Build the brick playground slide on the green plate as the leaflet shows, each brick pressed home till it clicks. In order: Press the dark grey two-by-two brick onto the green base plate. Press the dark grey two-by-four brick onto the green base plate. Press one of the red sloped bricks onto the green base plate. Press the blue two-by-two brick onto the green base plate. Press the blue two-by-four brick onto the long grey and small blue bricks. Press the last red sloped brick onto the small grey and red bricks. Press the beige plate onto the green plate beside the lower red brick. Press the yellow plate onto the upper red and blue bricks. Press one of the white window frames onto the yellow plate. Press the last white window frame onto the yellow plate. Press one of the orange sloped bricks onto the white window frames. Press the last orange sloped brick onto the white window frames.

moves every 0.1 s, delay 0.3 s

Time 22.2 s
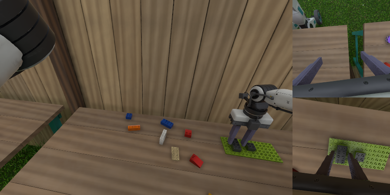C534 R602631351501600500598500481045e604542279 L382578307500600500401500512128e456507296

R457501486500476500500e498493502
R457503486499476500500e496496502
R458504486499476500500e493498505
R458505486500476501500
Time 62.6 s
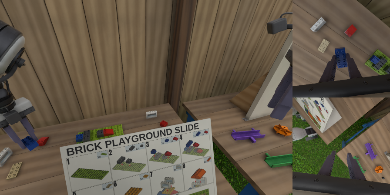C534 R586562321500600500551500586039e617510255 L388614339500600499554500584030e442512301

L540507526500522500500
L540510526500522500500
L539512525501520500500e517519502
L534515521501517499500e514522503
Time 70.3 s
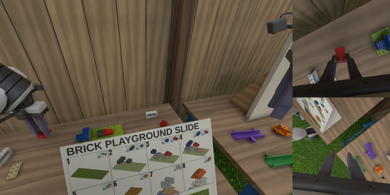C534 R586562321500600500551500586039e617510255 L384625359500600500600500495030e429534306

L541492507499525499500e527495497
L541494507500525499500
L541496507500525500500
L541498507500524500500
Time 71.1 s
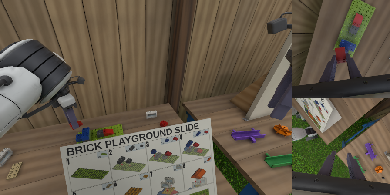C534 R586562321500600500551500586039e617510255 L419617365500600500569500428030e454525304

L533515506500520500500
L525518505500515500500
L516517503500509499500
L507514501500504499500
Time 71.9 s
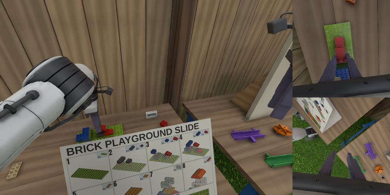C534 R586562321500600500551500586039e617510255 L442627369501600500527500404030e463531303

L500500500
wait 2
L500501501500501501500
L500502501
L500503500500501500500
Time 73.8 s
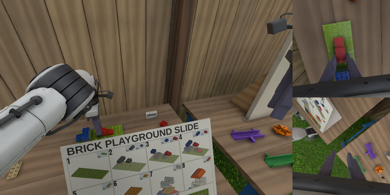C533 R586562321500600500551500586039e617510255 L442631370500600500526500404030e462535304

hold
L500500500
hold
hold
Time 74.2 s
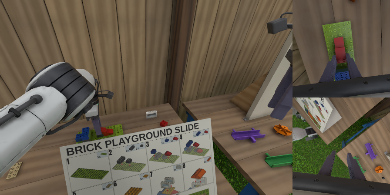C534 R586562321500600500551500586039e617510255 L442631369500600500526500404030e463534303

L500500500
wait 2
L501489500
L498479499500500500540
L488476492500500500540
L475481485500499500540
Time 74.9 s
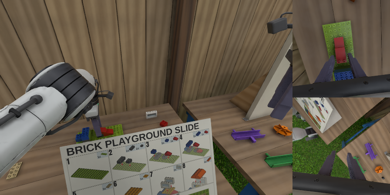C534 R586562321500600500551500586039e617510255 L442631369500600500526500404044e463534303

L464487479500499500540
L457492474499499500500
L455496472499499500500
L454499472500499500500e482484500
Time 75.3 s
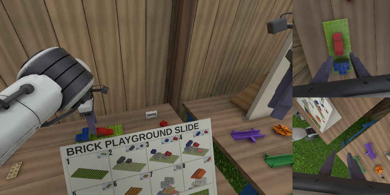C534 R586562321500600500551500586039e617510255 L437622366500600500527500404067e464526301

L454502471e479486501
L455503471499498501500e481493502
L455504472e483501504
L454505473e479502504
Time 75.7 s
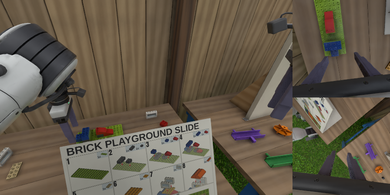C534 R586562321500600500551500586039e617510255 L417620354501600501528500404085e458518301

L454507472500499500500e473500503
L455509472500498500500
L456511473
L457513474
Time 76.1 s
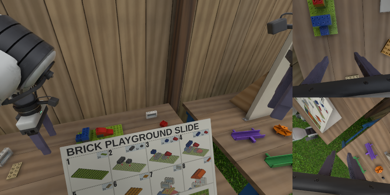C534 R586562321500600500551500586039e617510255 L397622342500600500530500405085e449517302

L462514477500499500500
L470515482
L481515488
L490513494
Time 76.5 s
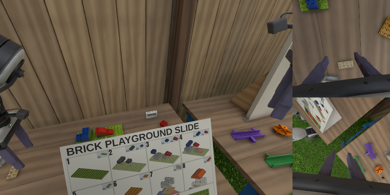C534 R586562321500600500551500586039e617510255 L378626330501600500532500405085e434518303

L496507498
hold
hold
hold
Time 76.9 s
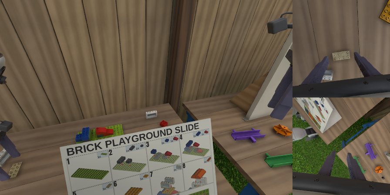C534 R586562321500600500551500586039e617510255 L369633325501600500532500405085e425521303

L501505500
L501510501
L500511500
L499509500500500500460
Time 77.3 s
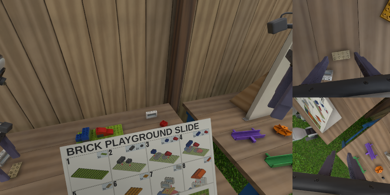C534 R586562321500600500551500586039e617510255 L368633325500600500532500405085e425522303

L500507500500500500460
L500505500500500500460
L500502500500500501460
L500501500500500501460
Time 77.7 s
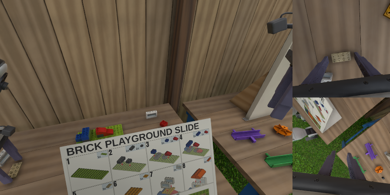C534 R586562321500600500551500586039e617510255 L368638325501600500532500405085e424524304

L500501501500500500490
L500501501500500499490
L500501500500500500490
hold
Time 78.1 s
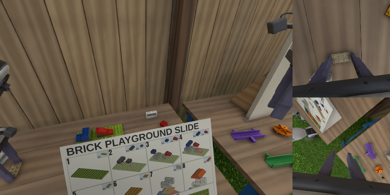C534 R586562321500600500551500586039e617510255 L368638325500600500532500405063e424525304

hold
hold
hold
L504491502
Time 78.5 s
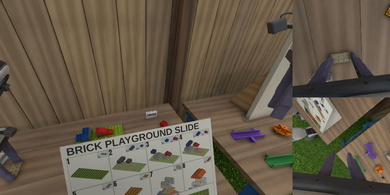C534 R586562321500600500551500586039e617510255 L368638325500600500532500405063e424525304

L511481506
L524475513
L535476519500501500500
L541479523
L544483524
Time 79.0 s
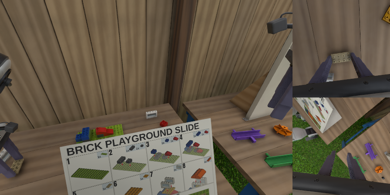C534 R586562321500600500551500586039e617510255 L372633327500600500532500405063e427522304

L545486524500501499500
L545487524
L545488525
L546490525500501500500
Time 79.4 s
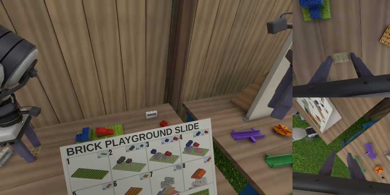C534 R586562321500600500551500586039e617510255 L390625336500600500531500405063e442517303

L546492525
L546493525500501499500
L546495525500501499500
L546496525
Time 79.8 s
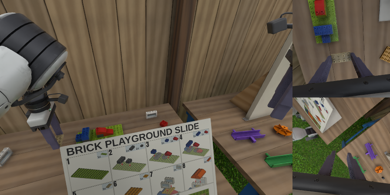C534 R586562321500600500551500586039e617510255 L410620347500600500530500405063e456516301

L546498525500501500500
L546500525
L546502526501501500500e506512501
L545505526501501499500
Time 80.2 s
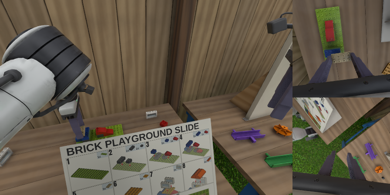C534 R586562321500600500551500586039e617510255 L430617358500600499529500404063e465520299

L544511525501501499500
L541519522
L530525517
L518528511501501499500
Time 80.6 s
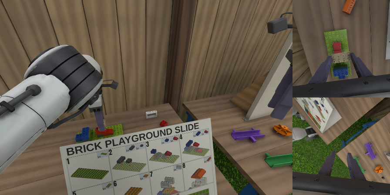C534 R586561321500600500551500586039e617510255 L450619368500600499528500404063e468526300

L508524506
L502518502
L500511501500500500500
L500507500
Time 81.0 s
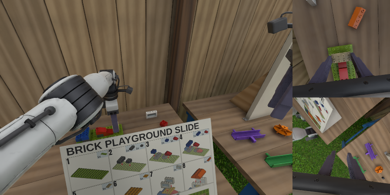C534 R586561321500600500551500586039e617510255 L462630374500600500526500404063e466539302

hold
L500501500
hold
hold
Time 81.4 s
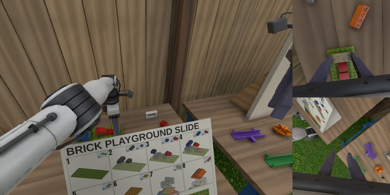C534 R586561321500600500551500586039e617510255 L462634375500600500527500404063e464544303

L499501500
L498502499
L498503499
L499502500
L500503500
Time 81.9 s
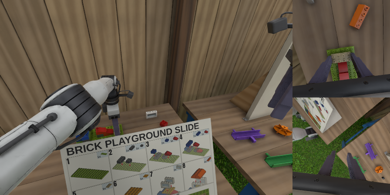C534 R586561321500600500551500586039e617510255 L462635375500600500526500404063e464544303

L500504500
L500506500
L500508500
hold
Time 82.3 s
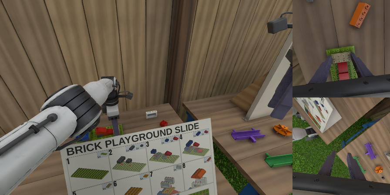C534 R586561321500600500551500586039e617510255 L462636374500600500526500404063e464545303

L500508500
hold
hold
L500504500
L500501500500500500510
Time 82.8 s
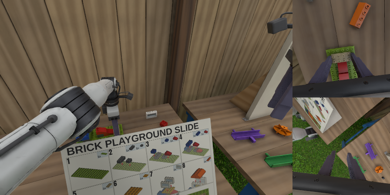C534 R586561321500600500551500586039e617510255 L462636375500600500526500404063e463546304

L500500500500500500509
hold
hold
hold
hold
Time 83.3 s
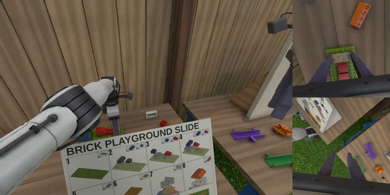C534 R586561321500600500551500586039e617510255 L462636375500600500527500404063e464545303

L500499500
L500494500
L500490500
L500492500
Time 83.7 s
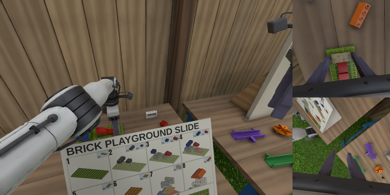C534 R586561321500600500551500586039e617510255 L462636375500600500526500404072e464545303

hold
hold
L500501500500500500465
hold
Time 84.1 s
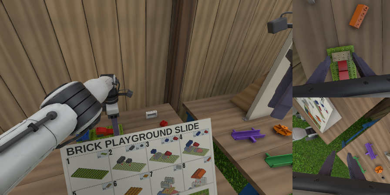C534 R586561321500600500551500586039e617510255 L462633375500600500527500404072e464543303

L500500500
hold
hold
hold
hold
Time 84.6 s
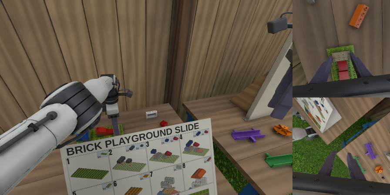C534 R586561321500600500551500586039e617510255 L462633375500600500527500404049e464543303

L500503500
L500506500
L500508500
L500509500
L500513500
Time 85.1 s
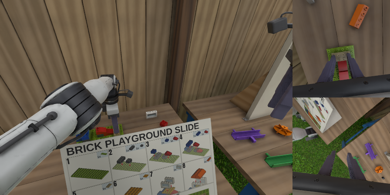C534 R586561321500600500551500586039e617510255 L462634375500600500526500404037e464543303

L500516500
L500517500
hold
hold
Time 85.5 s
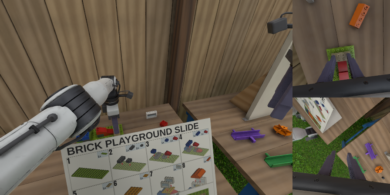C533 R586561321500600500551500586039e617510255 L462635375500600500526500404037e463545304

L500503500
L499489499
L498469498500499500500
L496455497
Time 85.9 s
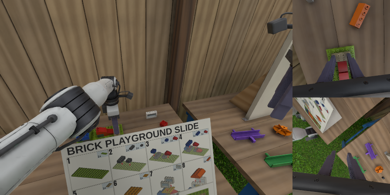C533 R586561321500600500551500586039e617510255 L462635375500600500526500404037e463546304

L497470498500499500500e504477496
L499491499e496488500
L499500500e492492502
Le492492501
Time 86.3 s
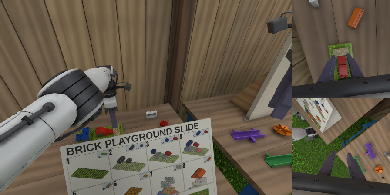C534 R586561321500600500551500586039e617510255 L460622374500600500527500404037e467536302

L496493497500499500540
L488477490500495500540
L479466482500492500540
L472468474500489500540e506458485
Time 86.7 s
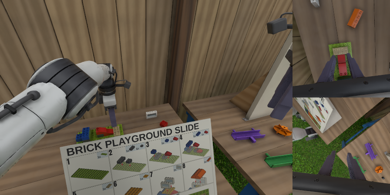C534 R586562321500600500551500586039e617510255 L460621374500600500528500404037e465532302

L467478469500486500540e500459485
L465487465499485500533e496463485
L466493462499485500500e495469486
L467499460499485501500e495474487
